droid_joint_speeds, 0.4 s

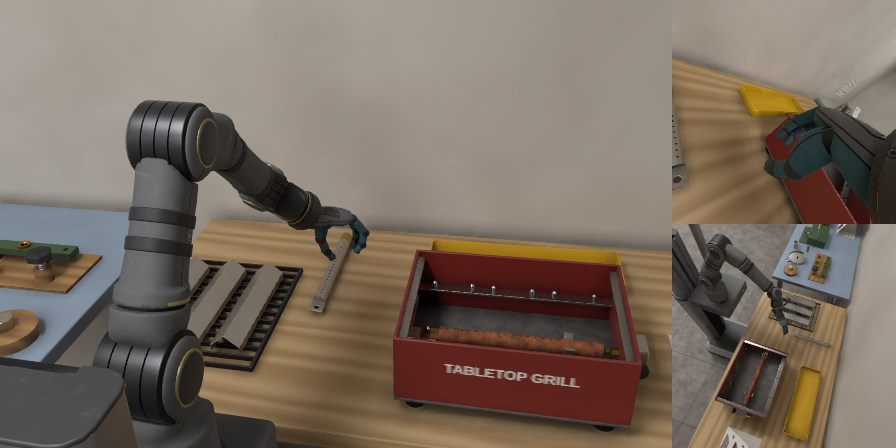R joints 2 23 1 108 -71 37 112, 552 -107 991, 17 -10 -98, 54 -82 18, 32, tips 13 18 104, 20 63 105, 5 62 105. Torso joints 584. Base. Camera -502 -377 1621, 85 23 -47, 23 -97 -4

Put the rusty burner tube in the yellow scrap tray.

[0.42, -0.02, -0.14, -0.02, -0.09, -0.56, -0.96, 0.53, 0.000, 0.000, 0.000, 0.000, 0.000, 0.000, 0.000, 0.003, 0.000, 0.000, 0.000, 0.000, 0.000]
